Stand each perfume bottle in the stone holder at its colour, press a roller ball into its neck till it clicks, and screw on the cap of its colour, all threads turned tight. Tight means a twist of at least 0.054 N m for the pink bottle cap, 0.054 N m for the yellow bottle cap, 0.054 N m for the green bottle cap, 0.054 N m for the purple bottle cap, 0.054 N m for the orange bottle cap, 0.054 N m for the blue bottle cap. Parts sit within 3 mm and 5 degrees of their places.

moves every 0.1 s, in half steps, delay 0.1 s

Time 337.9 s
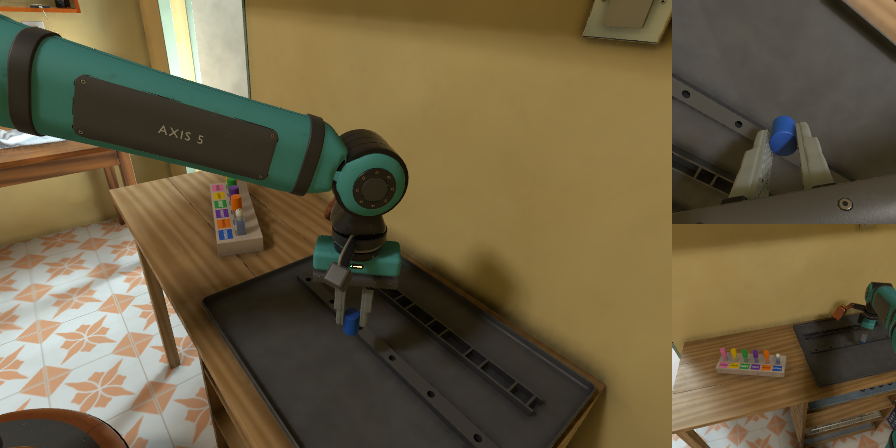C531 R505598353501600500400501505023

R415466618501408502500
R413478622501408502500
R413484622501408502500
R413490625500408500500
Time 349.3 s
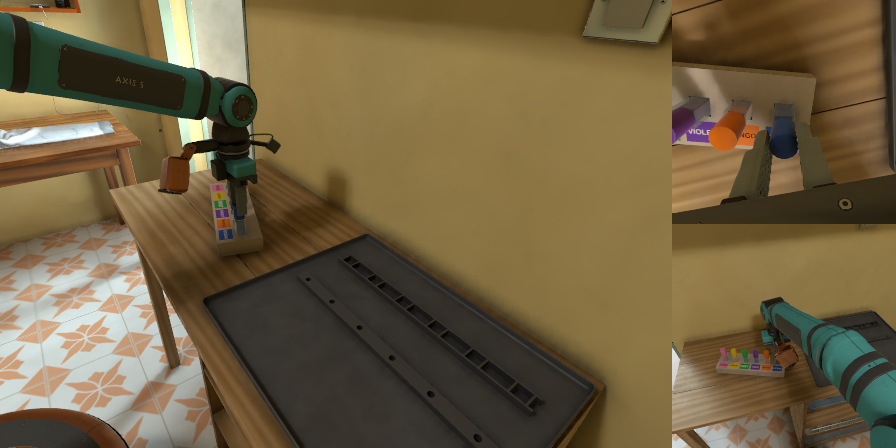C531 R449601433500600500556500417023

R499498498500640500500
R499498498500644500500
R499498498500646500500
R499498498500646500500
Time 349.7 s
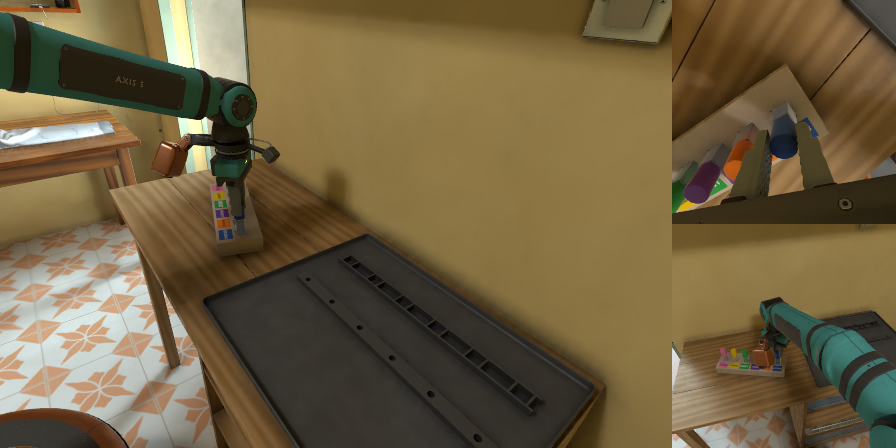C531 R449601433500600500485500401023

R499498498502646499500
R499498498502646499500
R500498497502646499500
R500498497502646499500
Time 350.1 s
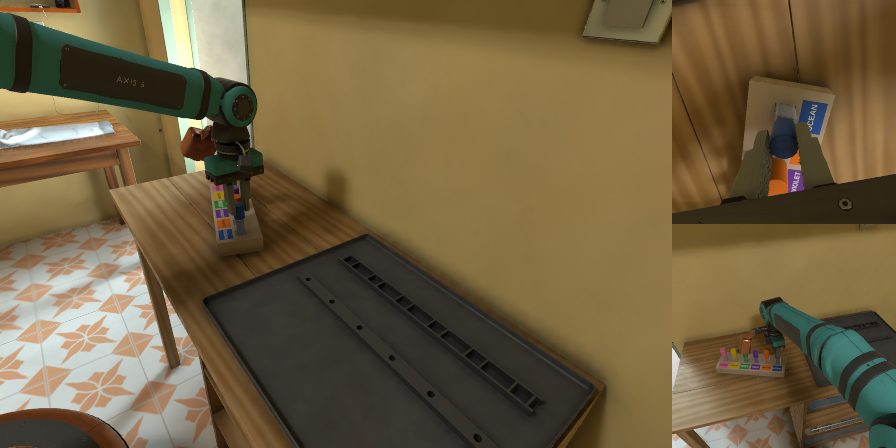C531 R449601433500600499418500443023

R499498498502646499500
R499498498500646500500
R499498498499646498500
R499498498499648498500
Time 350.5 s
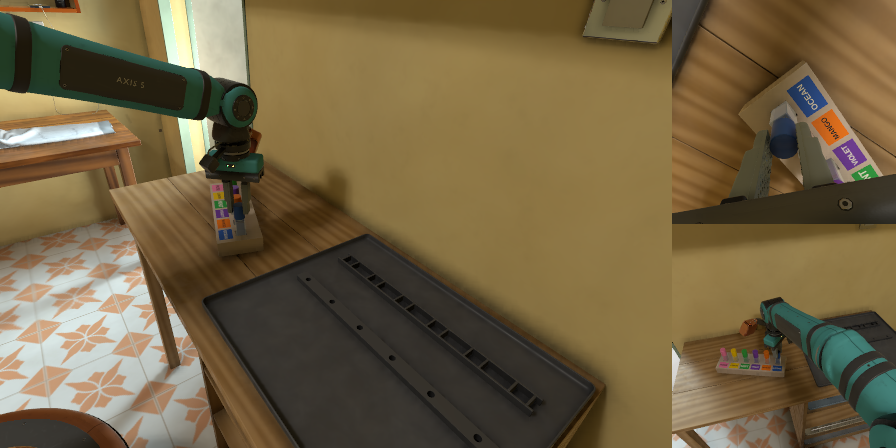C531 R449602433500600500402500521023

R499498498499648498500
R499498498500646497500
R500498497500646497500
R500498497499646498500
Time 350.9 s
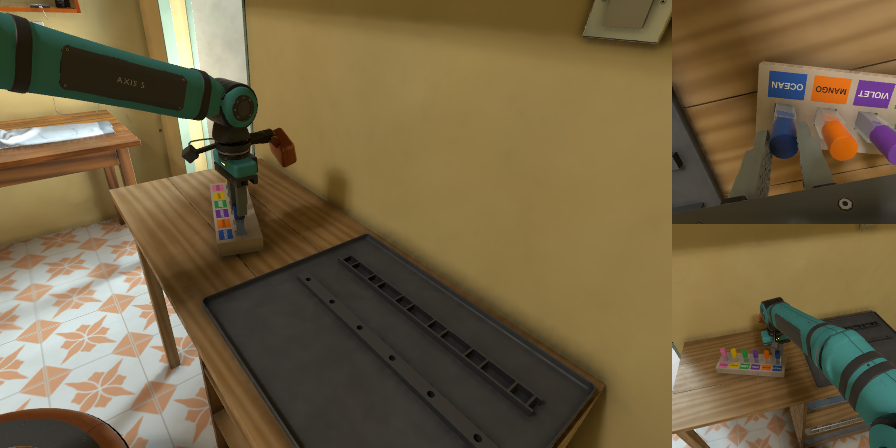C531 R448602433500600500449500586023

R500498497500646500500
R499498498500646500500
R499498498499646498500
R499498498497646500500
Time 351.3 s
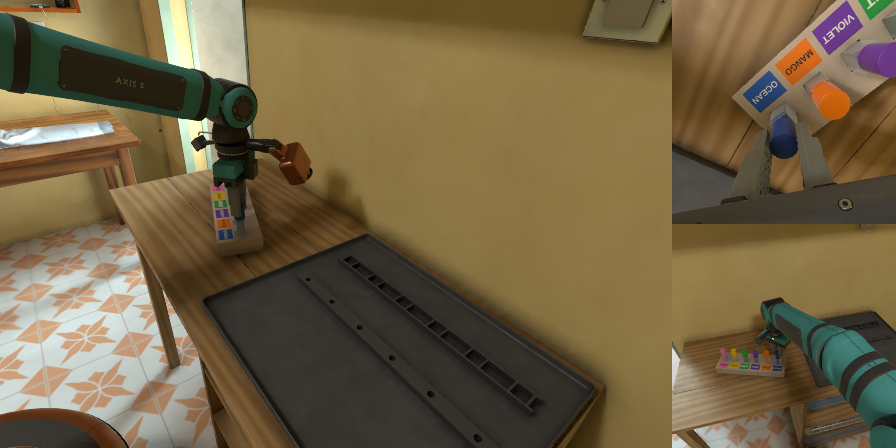C531 R449602433500600501527499596023

R499498498498646501500
R499498498498646501500
R499498498500646500500
R499498498500642500500
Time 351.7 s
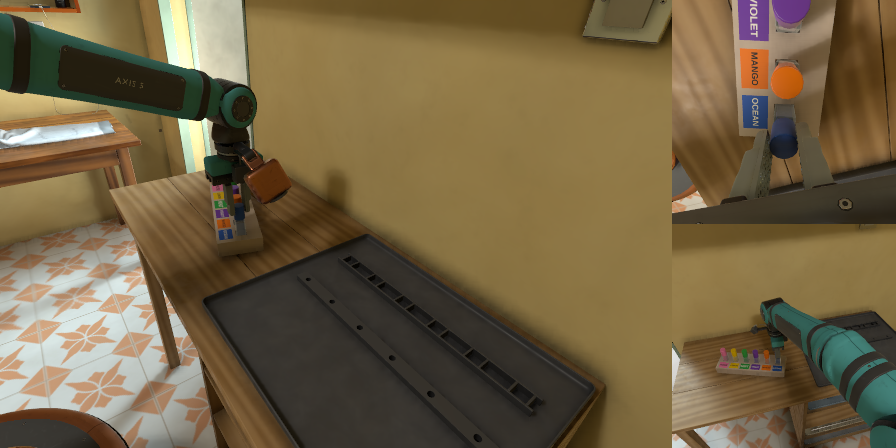C531 R449602433500600500589500546023

R499498498500632500500
R500498497498610501500
R500498497498582501510
R500498497498552501507
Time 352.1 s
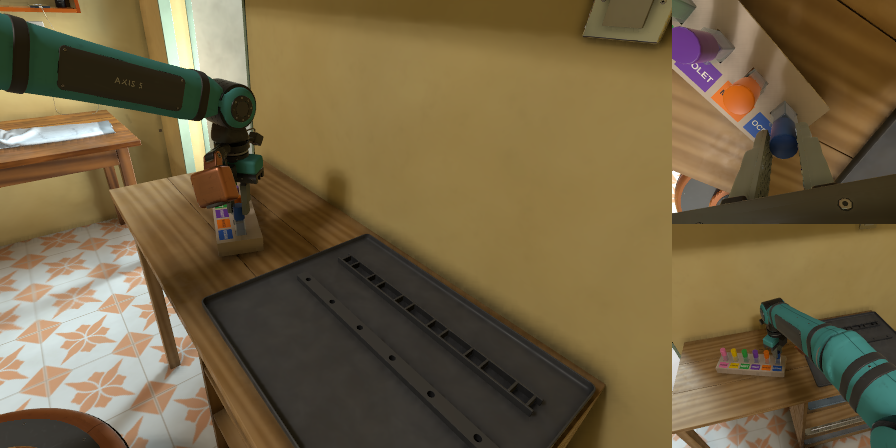C531 R448602433501600500597500474023

R499498498500528500500
hold
hold
hold
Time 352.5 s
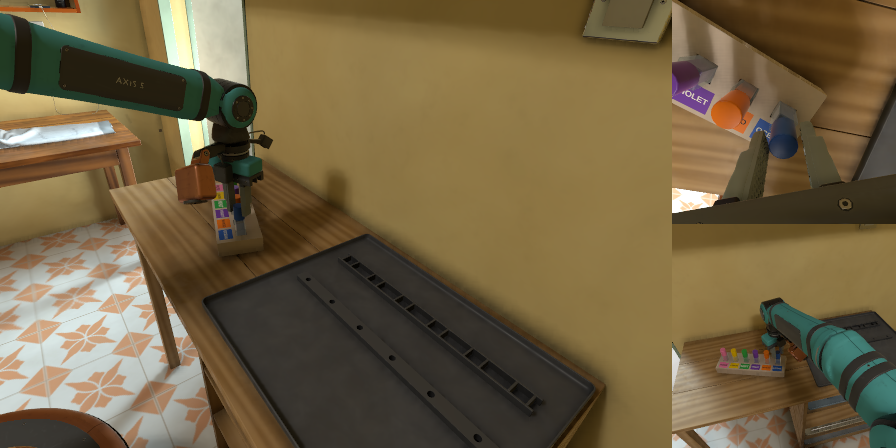C531 R449602433500600500588500452030

hold
R499498498500454500500
R499498498500408500500
R499498498500372500500
